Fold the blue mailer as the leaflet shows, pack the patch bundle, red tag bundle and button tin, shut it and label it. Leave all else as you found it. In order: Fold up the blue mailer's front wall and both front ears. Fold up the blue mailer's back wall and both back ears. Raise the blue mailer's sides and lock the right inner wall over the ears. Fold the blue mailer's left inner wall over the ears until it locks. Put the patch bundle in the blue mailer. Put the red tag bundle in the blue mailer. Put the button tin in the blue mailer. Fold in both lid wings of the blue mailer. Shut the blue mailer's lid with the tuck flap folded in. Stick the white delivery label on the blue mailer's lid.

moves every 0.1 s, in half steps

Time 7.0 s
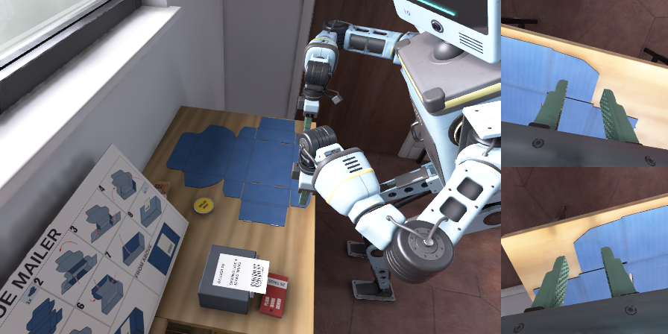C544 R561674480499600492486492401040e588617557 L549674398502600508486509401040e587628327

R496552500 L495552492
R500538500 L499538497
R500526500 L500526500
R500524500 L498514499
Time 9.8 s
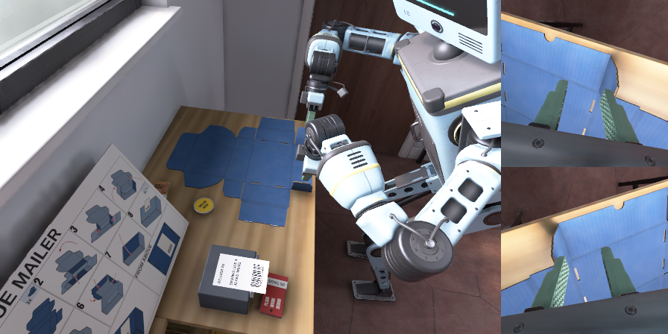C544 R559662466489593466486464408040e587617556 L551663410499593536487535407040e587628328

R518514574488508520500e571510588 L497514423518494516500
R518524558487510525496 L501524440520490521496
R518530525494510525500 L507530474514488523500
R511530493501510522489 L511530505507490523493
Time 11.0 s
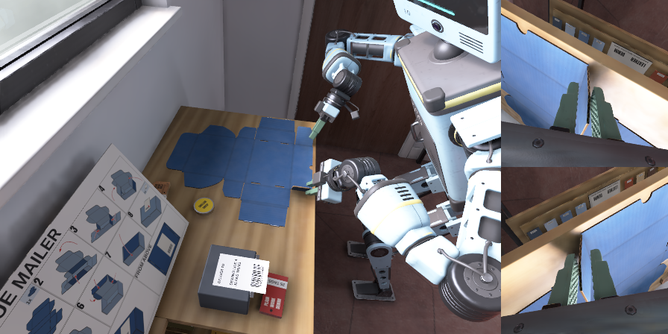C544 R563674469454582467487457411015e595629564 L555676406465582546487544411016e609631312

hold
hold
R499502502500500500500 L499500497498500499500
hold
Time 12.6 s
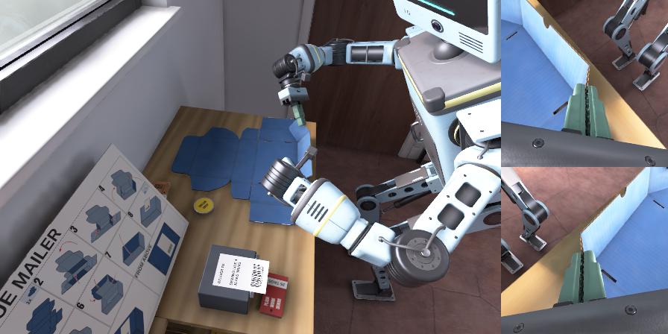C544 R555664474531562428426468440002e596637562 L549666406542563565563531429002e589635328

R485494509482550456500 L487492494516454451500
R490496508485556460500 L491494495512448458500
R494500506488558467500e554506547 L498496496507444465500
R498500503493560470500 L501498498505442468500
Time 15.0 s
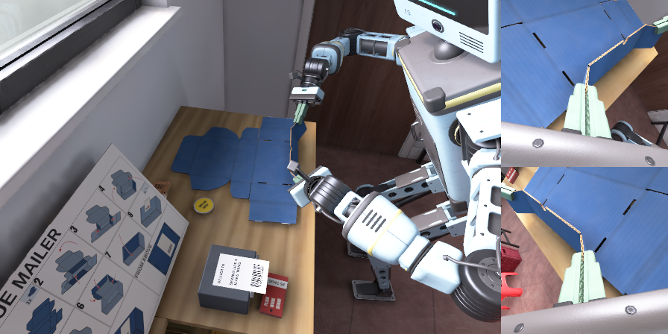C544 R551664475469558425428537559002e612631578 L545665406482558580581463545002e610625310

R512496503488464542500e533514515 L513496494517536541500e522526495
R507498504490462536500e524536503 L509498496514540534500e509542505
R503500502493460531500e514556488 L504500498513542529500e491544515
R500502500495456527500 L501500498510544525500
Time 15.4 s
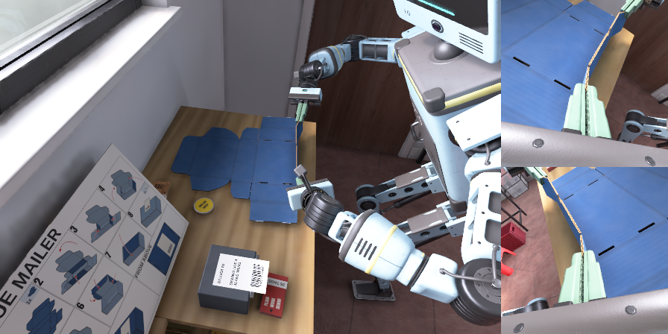C544 R552663476480545413407519532002e618638579 L547665405495544589597480515002e612632311

R498502499495450527500 L500500500508552526500
R498502499495444527500 L499502502507558527500
R500500496499438525500 L498502503505562526500
R498500492502436524500 L499502506500562526500
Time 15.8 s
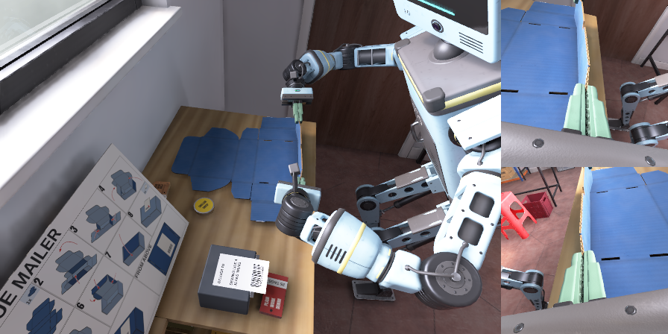C544 R552663476510542410401500489002e612645572 L546665405526541587596499472002e602640319

R496500491505436522500 L498502508498562527500e425508562
R497502489508438521500 L497502510494562525500e424494564
R498502487511440523500 L497502512492560525500e428482564
R500504488513440524500 L500504512490560529500e437478560
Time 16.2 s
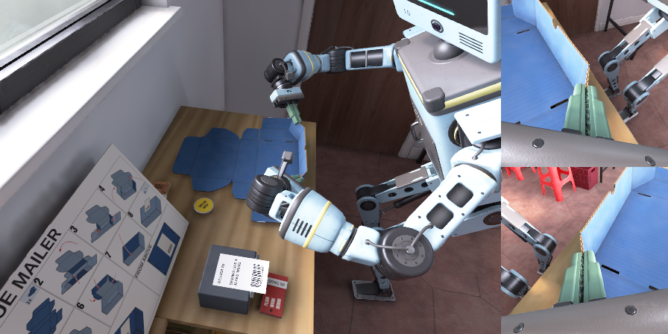C544 R552663475541551425418485445002e597643558 L546665406555550567571513431002e586640333

R503504488518442525500e436458435 L503504514487558532500e445476556
R507506485522444525500e444456438 L506506513485556533500e455470547
R507504485524444526500e450456437 L508504514482554533500e458450538
R507506485527444526500e457458436 L507504516479554534500e461434533
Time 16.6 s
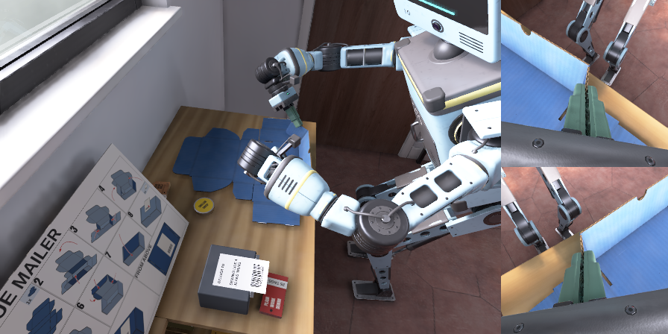C544 R553664472556570456452483414002e584635545 L548666409564569533532516406002e576633344

R509506485529446525500e459442440 L508506514476552535500e464424532
R510506483532448524500e463422442 L509506515474552535500e469420532
R511510486535450524500e468412438 L509506515472550534500e470418538
R508512486536452522500e474416435 L508504514471548532500e477420545
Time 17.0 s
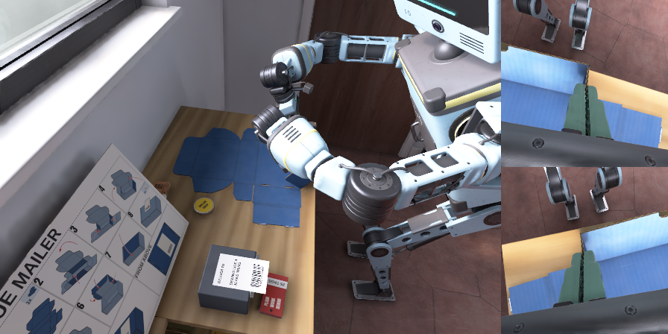C544 R555663468551586496491500400002e576619532 L551666412553585494491499400002e568617352

R503512495524468515500e486446454 L502504508482530522500e487446529
R499512502509490505500
R495512511492516498500 L491504495510486499500
R492512516479534492500 L488502488521468492500
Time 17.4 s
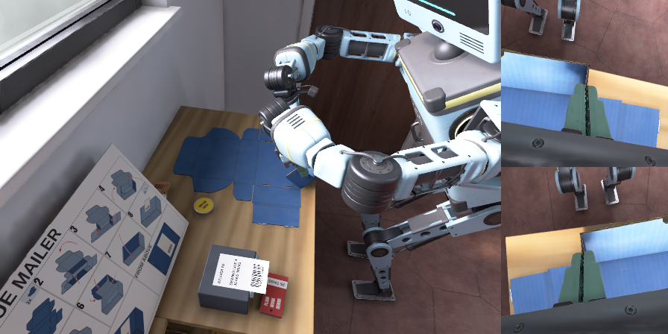C544 R556664468549587497493500400002e575613528 L551666412550586493489498401002e567611355

R491512518474542489500 L488504486528458489500
R493512519474542489500 L489504487528456489500
R494512517474544489500 L491504488528454489500e536520437
R497514517476546490500 L491504488525454490500e539524440
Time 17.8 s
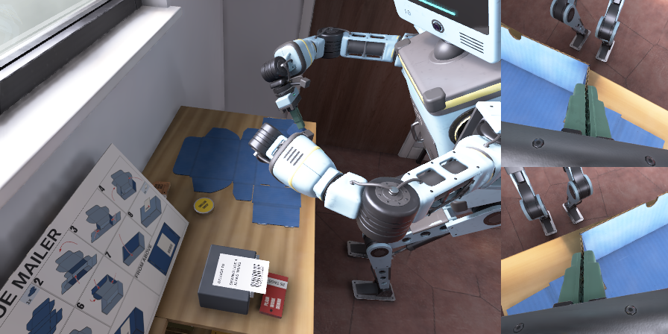C544 R555664471549578462461481410002e581620544 L550667409556578528523518404002e573616343

R497514517476546490500 L493504489525454490500
R496512514477544491540 L493504489522456490540
R497512510487530494540 L494502494515470495540
R497508505497512498540 L497502498505488499540
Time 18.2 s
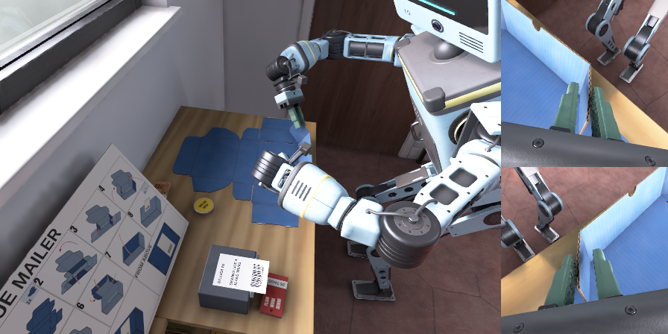C544 R554666473540569440438472426029e589626557 L549667408551569552547528416023e581622332

R499500502500502500529 L498500499502496501534
hold
L499500497499500502500
hold
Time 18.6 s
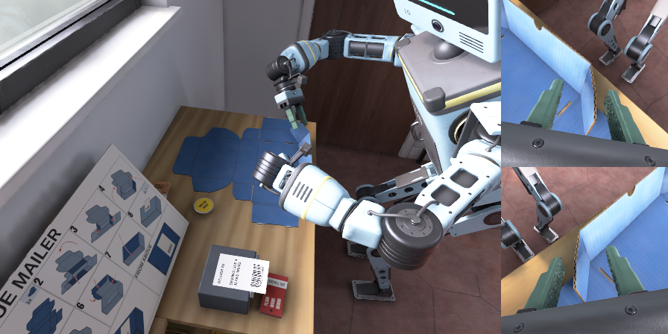C544 R554665473540569440438472426050e590626558 L549667407550569552548528417050e582622332

hold
R482472526 L479472478
R465446549501504498500 L459446459498498499500
R468448553511520493500 L458452470487482494500
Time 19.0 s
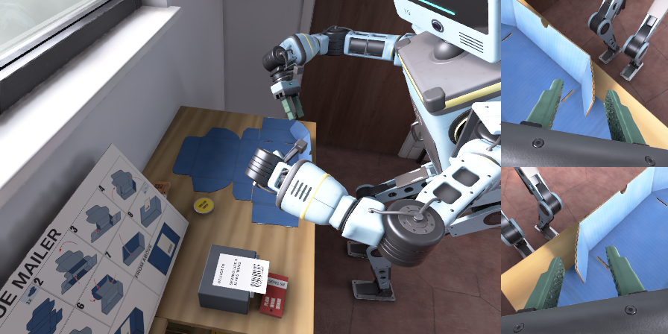C544 R550658480539569440436474428050e590623559 L543660402549569552550526418050e581619332

R480470544524536484497 L470476491477466488500e493472503
R487482537530548478500 L478492505469456486500
R491490530531554477500 L482502510466450486497
R492494528532554478500 L486506512464448485500
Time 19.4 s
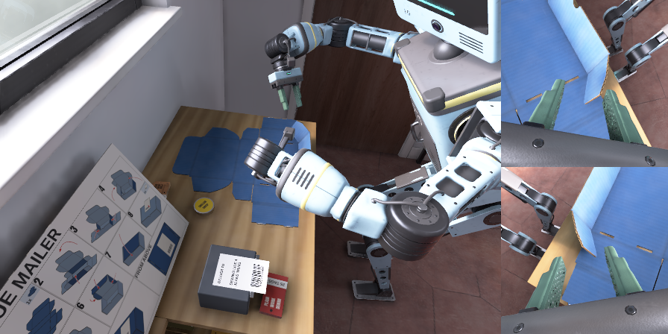C544 R547655487529577443411500454047e593617564 L539659403539577550577502436047e580614332

R494494529533554476500 L486506512465448484500
R494494529533554476500 L484504511465450484500e490474513
R494496529533556476497 L486504512464450485500e489470514
R493496531531556477497 L486504512466450486500e488476516
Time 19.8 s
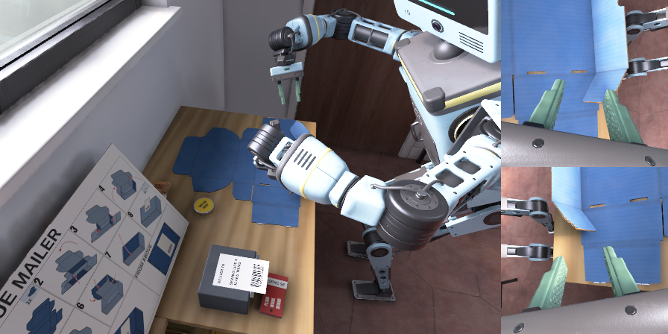C544 R546654494522586453403523496044e595610566 L535660406531585542594479472047e579609334

R496496530531556477500 L486508512466448486497e485480521
R493496526529558480500 L485508517469446486500e488480520
R494502522527560483500 L486512519471444490500e488482520
R493506519524562487500 L486516522476442493500e490486517
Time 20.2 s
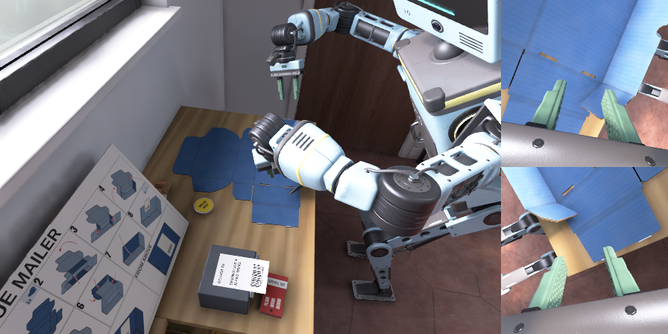C544 R545653499516592463416532543044e596604567 L532662409524592532594470517044e576605339

R493508515521564489500 L486518527479440496500e489486519
R492510514520564491500 L485522528480440497500e486484522
R492512514519564493497e504478500 L485522528480440497497
R492510514519566493500 L487520529480438497497
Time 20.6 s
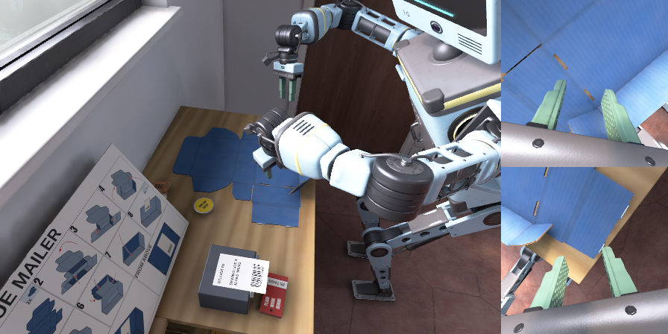C544 R543655502506596472449527582041e598600568 L529666415512596526575474561041e573601344

R492508514519566495500 L485518528479438499500
R493514515519566493500 L488526528480440497500
R493510512518566494500 L485522528482440498500
R494510513520566494500 L486520527482438498500
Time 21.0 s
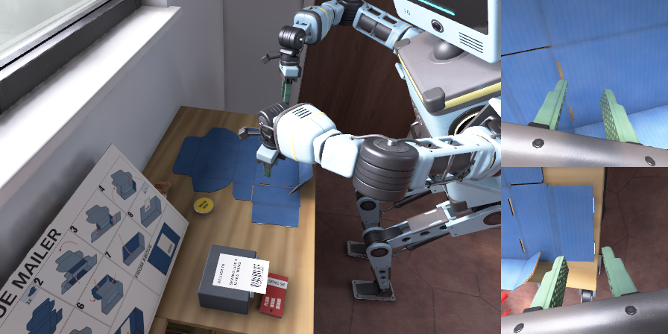C544 R541658505499599484496516599041e597596567 L526672421504599515540485590041e569599352

R494510513518560494500 L490518524482442498500
R497506510511538497500 L495512516488464500500
hold
hold
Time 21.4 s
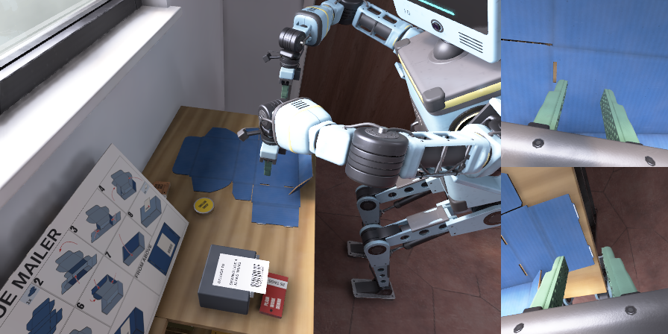C544 R541659507498600492519509598041e596594565 L525673424501600508519491598041e567597359

hold
hold
B501500501
B509503505
B523508514
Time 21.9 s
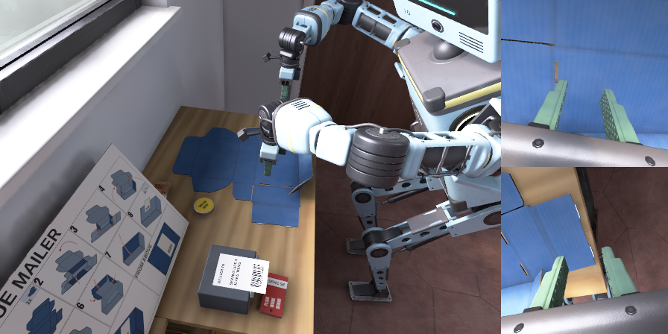C544 R540659506498600491518509598041e594594564 L524673423501600509519491598041e566598358

B538512522
B546514527
B546515527
B538512522
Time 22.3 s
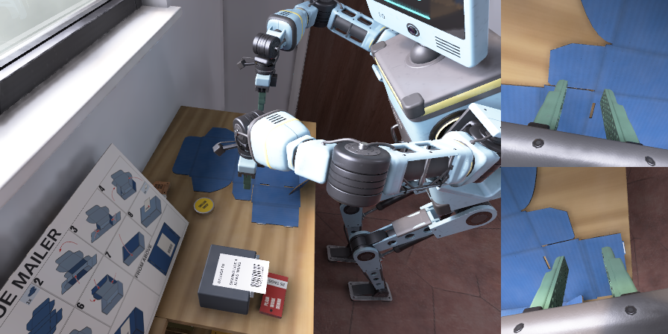C544 R516660492499600491511509599041e567594554 L507674408501600509511491599041e555598346

B523507514
hold
hold
hold
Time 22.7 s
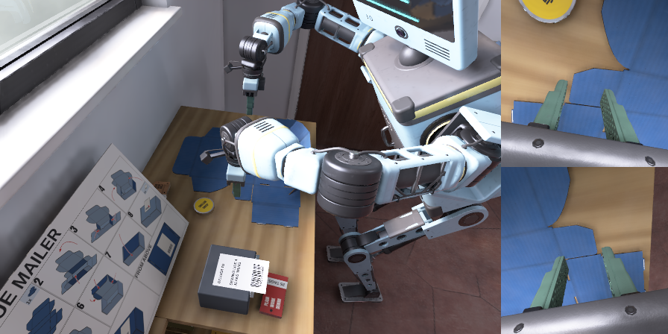C544 R509659487499600491509509599041e558594550 L502673403501600509509491599041e551598342

hold
hold
hold
hold
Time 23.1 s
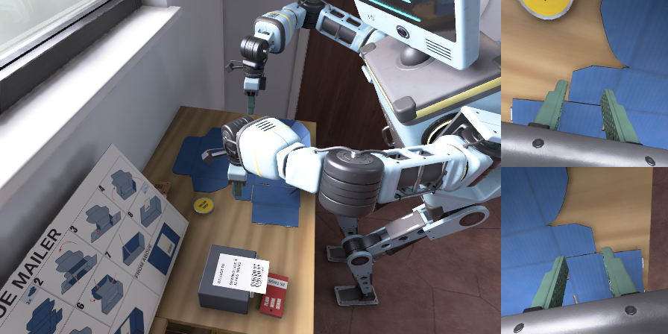C544 R510659487499600491509509599041e559594550 L503674403500600509509491599041e551598342

L500500500
hold
hold
R501530498 L503510499
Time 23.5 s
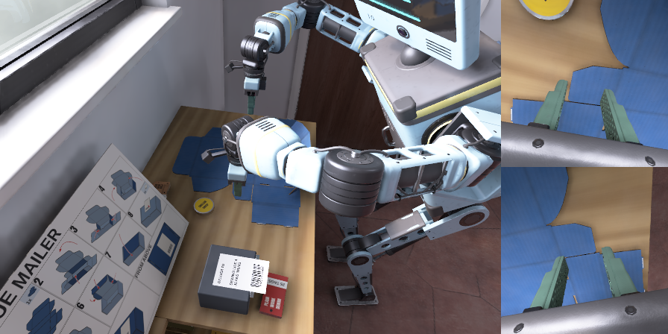C544 R510659487499600491509509599041e559594550 L502674403500600509509491599041e551598342

R502560497 L505520496
R503572495 L505526496
R503568495 L505524496500498500500
R504560498500498500500 L504522498
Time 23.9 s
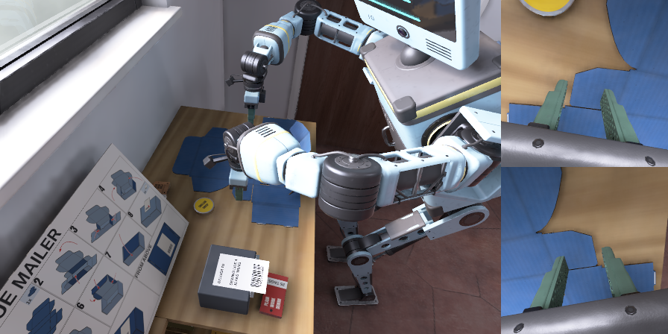C544 R510673486499600492509509599041e557600549 L504678402500600509509491599041e551600341

R503548499 L504522498
R501536498 L503522499
R500524500 L500520500
R500512500 L499512502
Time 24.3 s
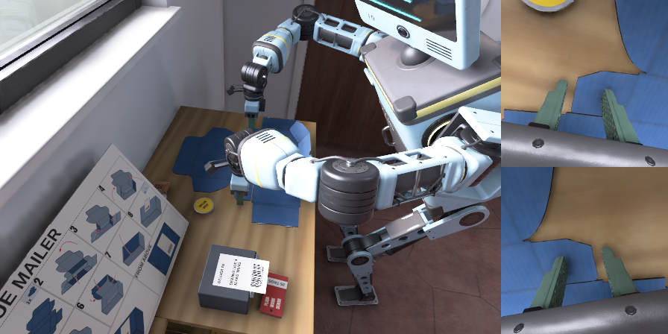C544 R510680486499600492508508599041e556604549 L504682402500600509508491599041e551602341

hold
hold
R499508495e498498496 L499506506
R499504490e495496492 L500504512
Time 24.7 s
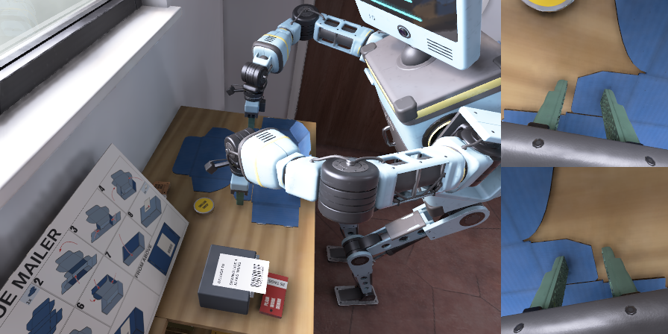C544 R510680485499600493508507599042e555603548 L504682402500600508508492599041e551602342

R499502483498500499497 L501502517
R498502480 L502502520
hold
R500500493496500500500 L499500506503500499500
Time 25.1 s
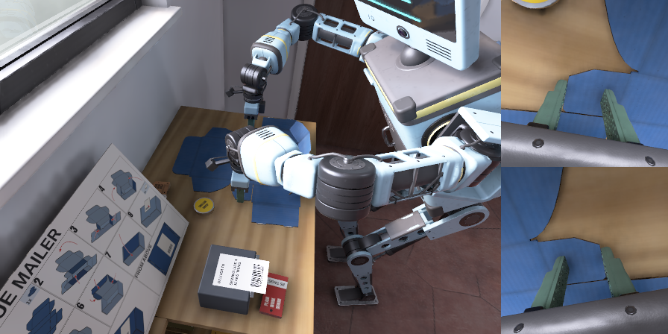C544 R510680483499600493508507599040e554603546 L504682404500600508508492599041e550602343

R499492495493500500500 L499492506507500500500
R500482493490500501500 L500482507510500499500e507490488
R499468490485500502500 L501470510514500499500
R498460485480500502500 L502460515520500498500
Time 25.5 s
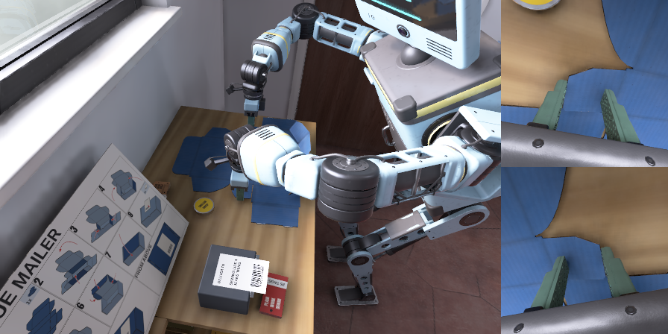C544 R510677483499599487508513599040e556602549 L504679404501599513508487599042e551601341

R497456477477500503500 L503456523523502497500
R496452467477500503500 L504452533523502497500
R497456456480500502500 L505456545519500500500
R496464449486500501500 L505466553514500499500
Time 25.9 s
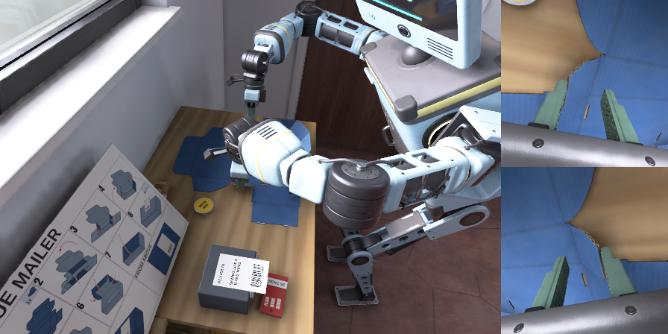C544 R510667477498596473508527596039e558601551 L505669410502596527508473596041e553600338

R494472445490500501500 L505476557510500499500e487490525
R495482443e479490466 L504484559e485488536
R497496444 L505494557e483494539
R497502451 L505500550
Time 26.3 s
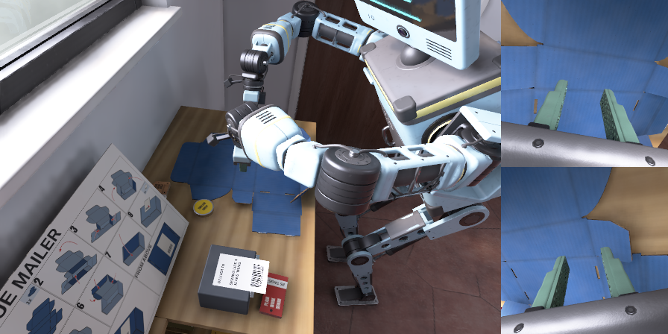C544 R509663465497595469508531595039e553600544 L506665423502595531508469595041e550598345

R499494490498500499500 L501494510501500498500
R499478532 L496478467504502498500
R504484563497498498500 L495484436505502499500
R507498577493498496500 L493500423507502497500
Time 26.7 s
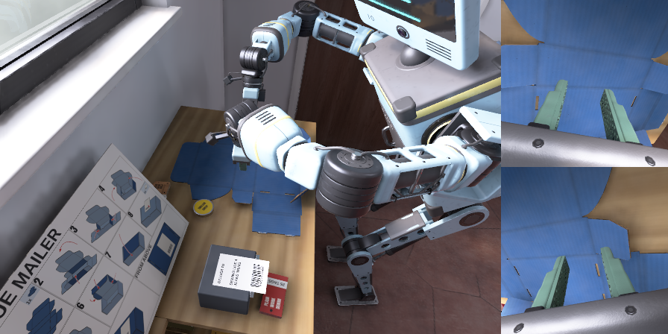C544 R509661469498595468508532594039e556600548 L505663418503594533508467594041e551599341

R503516577491498495500 L489516425507502493500e521520454
R500528561492496490495 L490526440506504490494e512524472
R495536523498494485500 L490534478499506486500e489524514
R491538485507494481493 L493540515490506482494e469520554
